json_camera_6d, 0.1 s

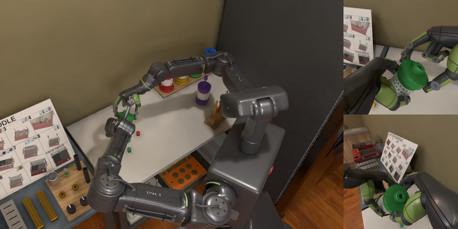R -187 1 1394, -17 97 17, -98 -18 6, 60, tips 13 9 124, 24 84 125, 6 82 125, -10 41 58, -21 40 52. L -196 54 1402, 31 21 93, 91 22 -36, 52, tips 13 -14 124, 25 -80 125, 6 -82 126, -10 -43 56, -22 -42 51. Base. Camera 2148, 5 -66 -75
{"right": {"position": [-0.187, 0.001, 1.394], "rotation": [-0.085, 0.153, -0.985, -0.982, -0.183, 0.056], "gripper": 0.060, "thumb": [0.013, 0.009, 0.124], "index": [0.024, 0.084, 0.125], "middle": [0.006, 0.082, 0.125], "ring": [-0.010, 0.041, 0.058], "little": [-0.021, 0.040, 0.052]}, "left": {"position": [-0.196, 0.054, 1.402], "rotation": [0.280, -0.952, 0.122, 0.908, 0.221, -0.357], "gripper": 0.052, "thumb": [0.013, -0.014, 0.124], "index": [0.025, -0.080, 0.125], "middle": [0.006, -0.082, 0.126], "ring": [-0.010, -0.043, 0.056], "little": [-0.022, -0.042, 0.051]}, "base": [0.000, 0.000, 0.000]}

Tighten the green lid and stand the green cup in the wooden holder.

{"right": {"position": [-0.189, 0.000, 1.393], "rotation": [-0.455, 0.059, -0.888, -0.870, -0.240, 0.430], "gripper": 0.045, "thumb": [0.020, 0.055, 0.111], "index": [0.022, 0.061, 0.122], "middle": [0.005, 0.060, 0.119], "ring": [-0.010, 0.041, 0.057], "little": [-0.021, 0.041, 0.052]}, "left": {"position": [-0.195, 0.055, 1.405], "rotation": [0.218, -0.966, 0.141, 0.964, 0.192, -0.182], "gripper": 0.036, "thumb": [0.021, -0.059, 0.108], "index": [0.023, -0.057, 0.121], "middle": [0.005, -0.056, 0.118], "ring": [-0.010, -0.043, 0.056], "little": [-0.021, -0.041, 0.051]}, "base": [0.000, 0.000, 0.000]}
